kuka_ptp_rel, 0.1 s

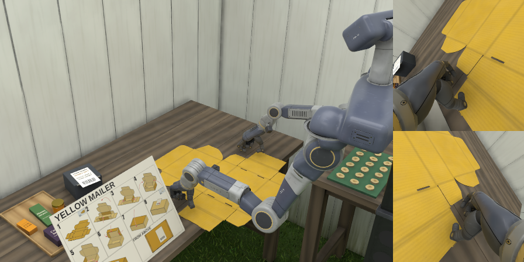R joints 49 50 -78 62 61 -51 -20, 579 -257 819, -10 -3 -99, 88 46 -10, 29, tips 16 17 107, 16 77 108, 6 44 75, -10 40 66, -22 39 59. L joints 17 29 -17 66 21 -65 -26, 582 210 818, -9 4 -100, -92 37 10, 29, tips 16 -17 107, 16 -78 108, 6 -44 74, -10 -40 66, -21 -39 60. Torso joints 649. Base. Camera -271 1228 1904, 54 -68 -50, -78 -62 0

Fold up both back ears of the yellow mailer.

R: PTP_REL {A1 -1.91, A2 0.18, A3 2.19, A4 -3.54, A5 6.15, A6 -0.40, A7 -11.10}
R: GRIP(28.4)
L: PTP_REL {A1 0.26, A2 0.89, A3 -0.19, A4 -2.07, A5 4.47, A6 1.39, A7 -7.20}
L: GRIP(28.5)
